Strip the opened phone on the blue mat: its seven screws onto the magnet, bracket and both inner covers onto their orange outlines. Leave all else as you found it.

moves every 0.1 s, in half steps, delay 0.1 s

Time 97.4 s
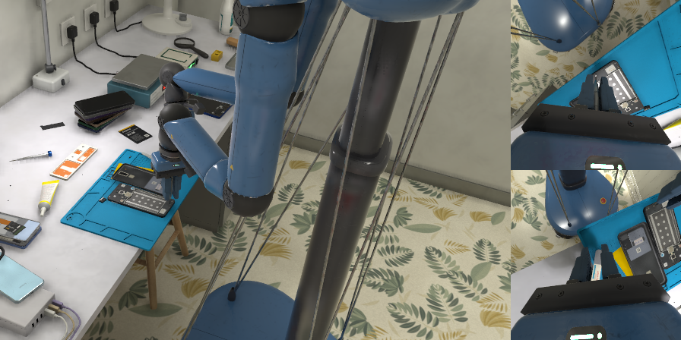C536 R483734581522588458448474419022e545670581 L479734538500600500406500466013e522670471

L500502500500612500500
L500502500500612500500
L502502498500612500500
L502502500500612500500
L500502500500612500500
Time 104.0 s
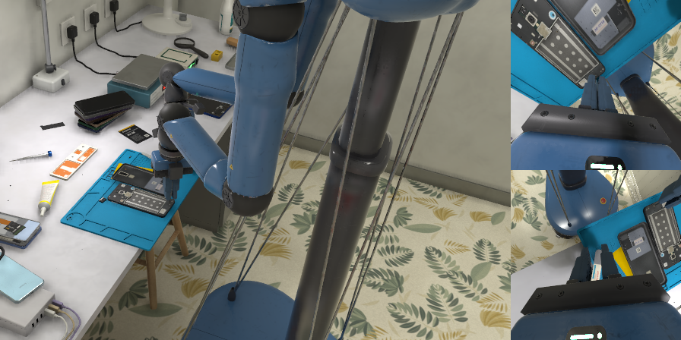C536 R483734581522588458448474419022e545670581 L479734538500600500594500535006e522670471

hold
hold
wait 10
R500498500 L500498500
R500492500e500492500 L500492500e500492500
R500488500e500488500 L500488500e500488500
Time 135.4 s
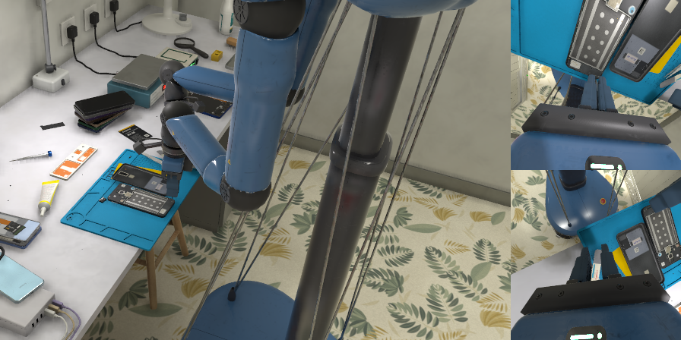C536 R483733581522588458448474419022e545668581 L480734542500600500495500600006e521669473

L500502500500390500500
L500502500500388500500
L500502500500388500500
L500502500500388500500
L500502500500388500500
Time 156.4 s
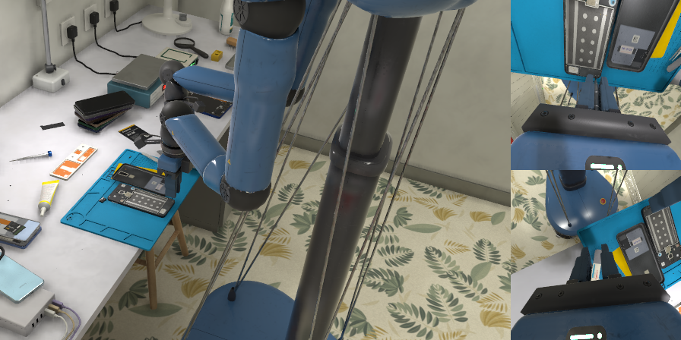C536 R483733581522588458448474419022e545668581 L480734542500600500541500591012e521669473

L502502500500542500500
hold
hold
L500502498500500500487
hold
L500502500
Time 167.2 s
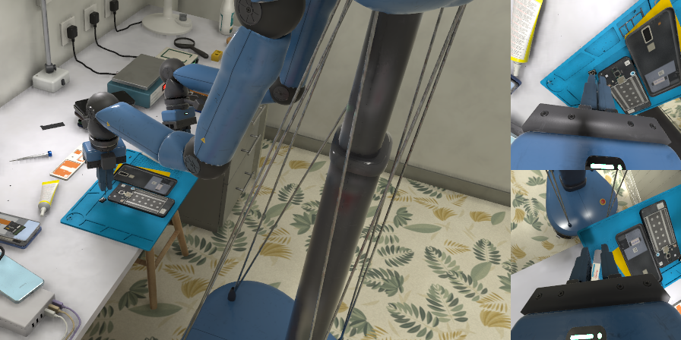C536 R483731581522588458448474419022e545667581 L438731539500600500592500540006e501664490

L526500502500602498500
L526500502500604500500
L526500502500606500500
L524500503500606500500
L526500502500606500500
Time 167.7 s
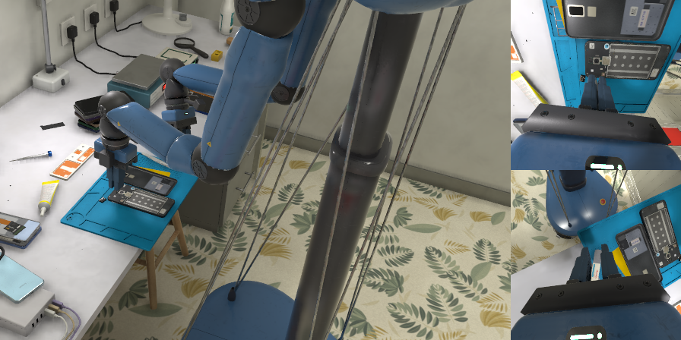C536 R483731581522588458448474419022e545667581 L445731539500600500585500448006e505665488

L526500502500606500500
L526500502500606500500
L526500502500606500500
L526500502500606500500
L526500502500606498500
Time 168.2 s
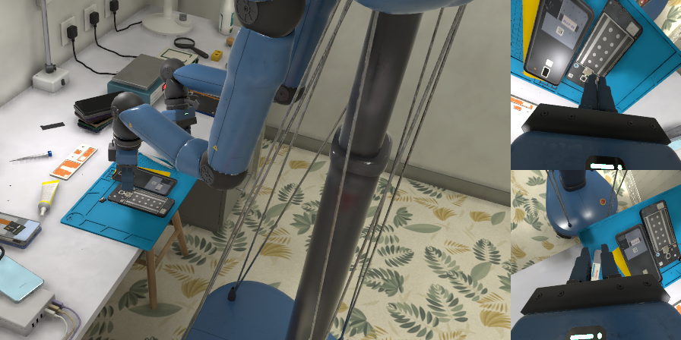C536 R483731581522588458448474419022e545667581 L452731540500600500501500400006e510666485

L526500502500606498500
L526500502500606500500
L526500502500606500500
L526500502500604500500
L526500502500604500500
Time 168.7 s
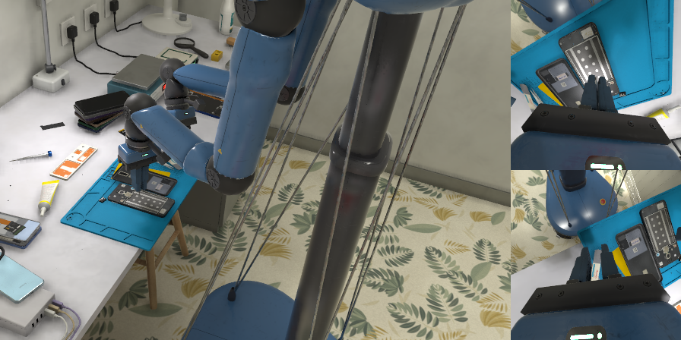C536 R483731581522588458448474419022e545667581 L459731541500600500416500446006e513667482

L526500504500606500500
L524500505500606500500
L526500502500606500500
L526500500500606500500
L526498502500606500500
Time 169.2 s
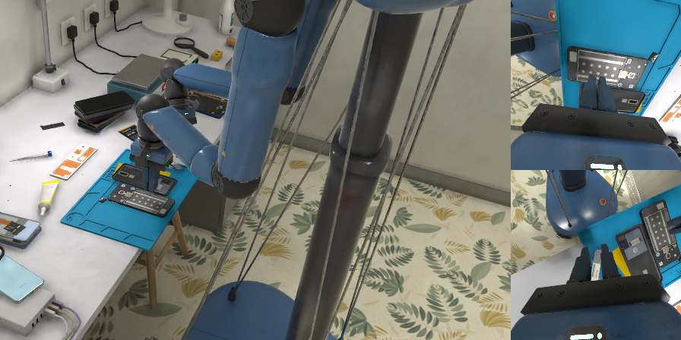C536 R483731581522588458448474419022e545667581 L466731542500600500409500542006e516667480

L526498502500606500500
L526500502500606498500
L524500503500606498500
L524500505502606500500
L526500502502602500500
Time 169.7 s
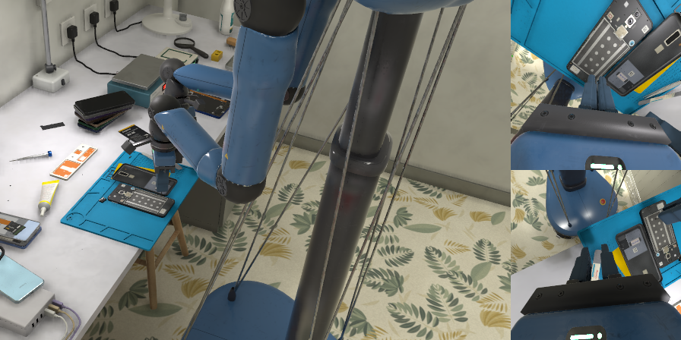C536 R483731581522588458448474419022e545667581 L473731542500600500487500599006e518667477

L524500501500596500500
L520502503500582500500
L516502503500566500500
L510506501500544500500
L506510500500526500500
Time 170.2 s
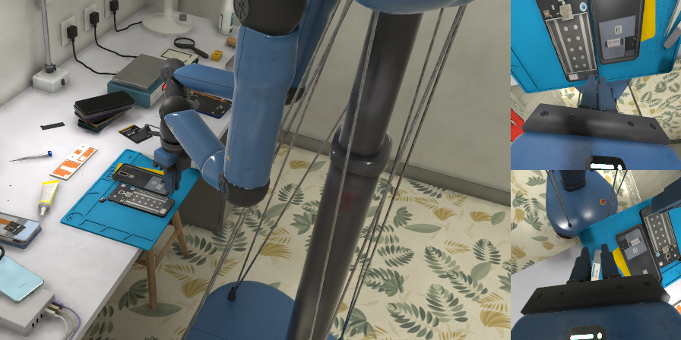C536 R483731581522588458448474419022e545667581 L479732543500600500565500576006e520667475

hold
hold
L500500500500500500500
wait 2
L500502500
L498504500
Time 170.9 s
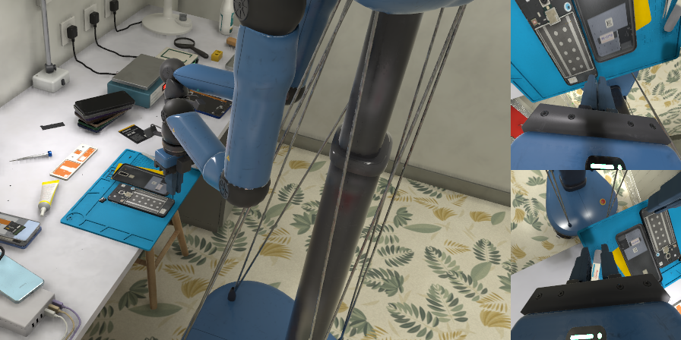C536 R483731581522588458448474419022e545667581 L480733543500600500573500568006e520667474

L498504500
L500502500
L500502500
L500502500
hold
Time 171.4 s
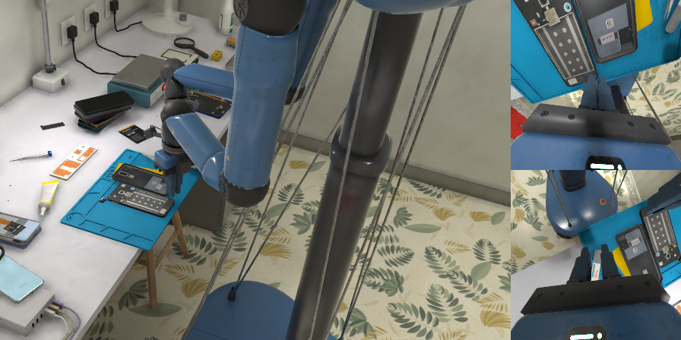C536 R483731581522588458448474419022e545667581 L480734543500600500573500568006e520667475

hold
hold
L500502500500454500500
L500502500500408500500
L500502500500392500500
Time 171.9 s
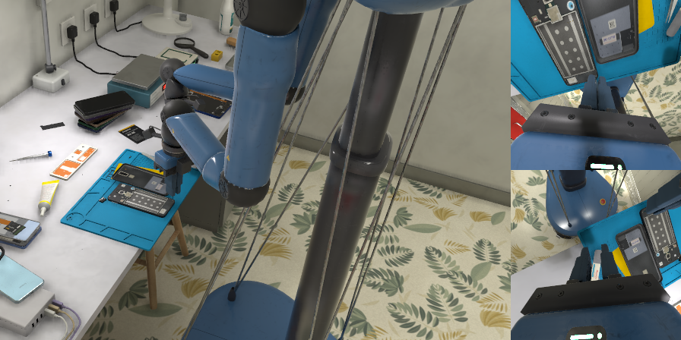C536 R483731581522588458448474419022e545667581 L480734543500600500563500577006e520667475

L500502498500390500500
L500502498500388500500
L502502500500390500500
L502502500500390500500
L500502498500390500500
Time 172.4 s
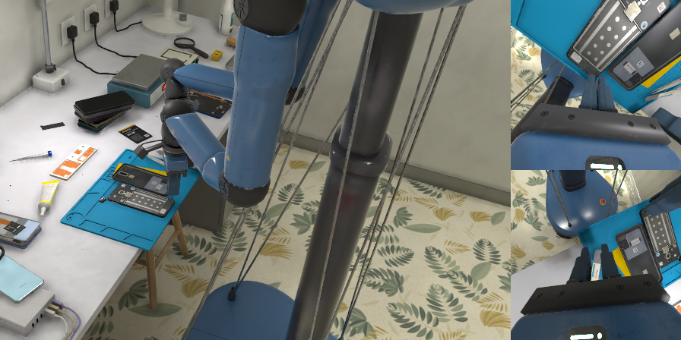C536 R483731581522588458448474419022e545667581 L480734543500600500456500590006e520667474

L500502498500390500500
L500502500500388500500
L502502500500390498500
L502502500500390498500
L500502498500390500500
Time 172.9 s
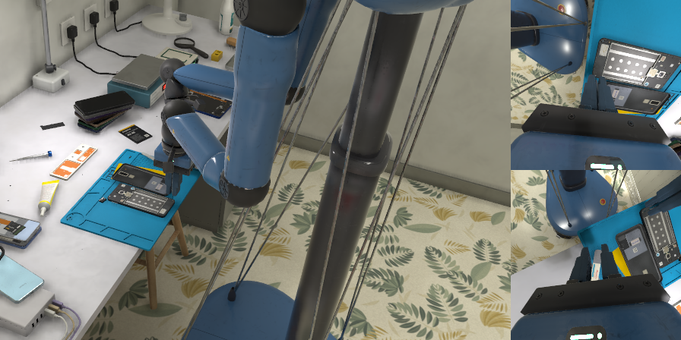C536 R483731581522588458448474419022e545667581 L480734543500600500402500518006e520667474

L500502498500390500500
L500502500500390500500
L500502500500388500500
L502502500500390500500
L502502498500390500500
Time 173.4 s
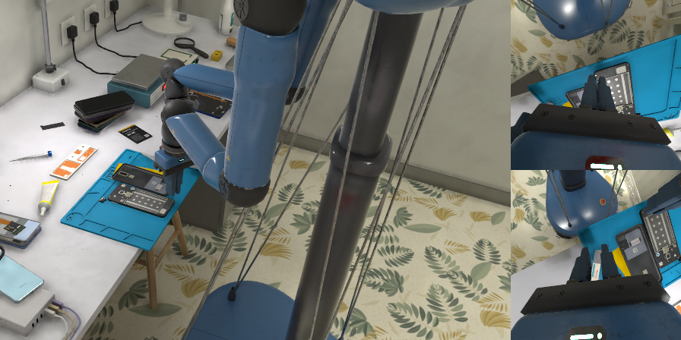C536 R483731581522588458448474419022e545667581 L480734543500600500436500424006e520667475

L500502498500388498500
L500502498500390498500
L500502500500390500500
L500502500500390500500
L500502500500390500500
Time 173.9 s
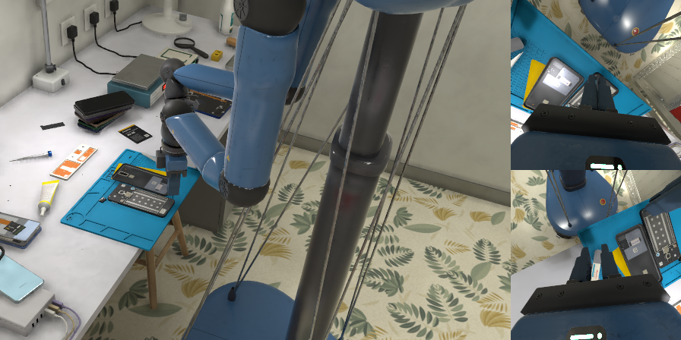C536 R483731581522588458448474419022e545667581 L480734543500600500534500406006e520667475

L500502500500390500500
L502502500500390500500
L502502498500390500500
L500502498500390500500
L500502498500398500500
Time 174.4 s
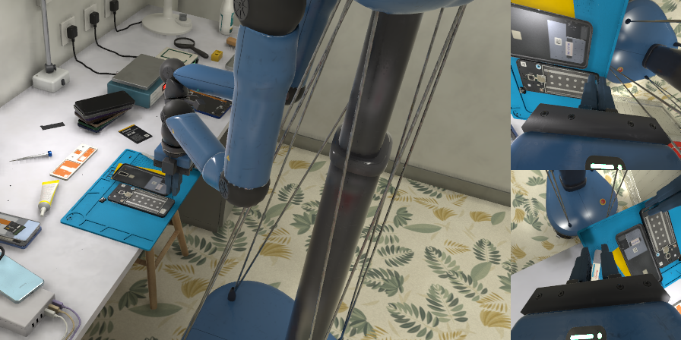C536 R483731581522588458448474419022e545667581 L480734543500600500600500492006e520667474

L500502500500436500500
hold
hold
L502502500500500500500
hold
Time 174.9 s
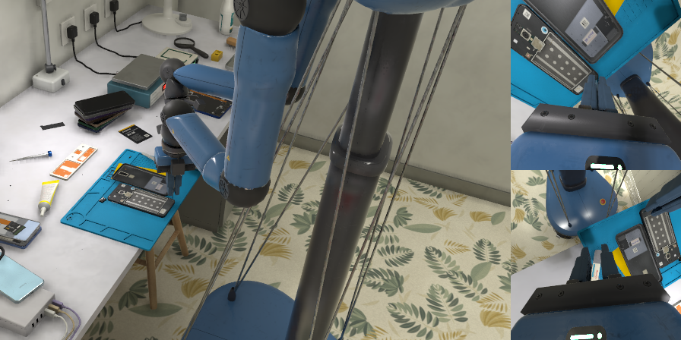C536 R483731581522588458448474419022e545667581 L480734543500600500595500531006e520667474

hold
L500502498500502500510
L500502498500502500506
hold
hold
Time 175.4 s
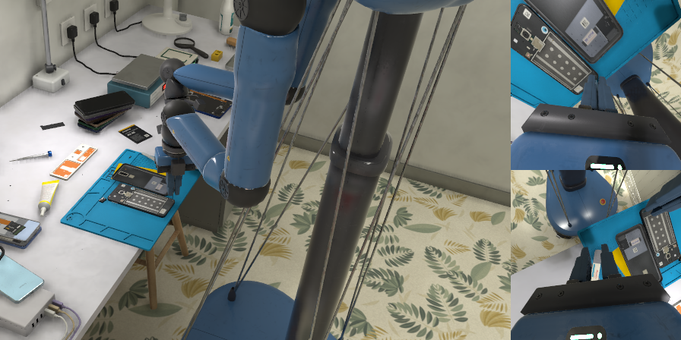C536 R483731581522588458448474419022e545667581 L480734543500600500595500531006e520667474

L500502500498508498500
L500502500498548498500
L500502500500588500500
L502502500500608500500
L502502498500612500500
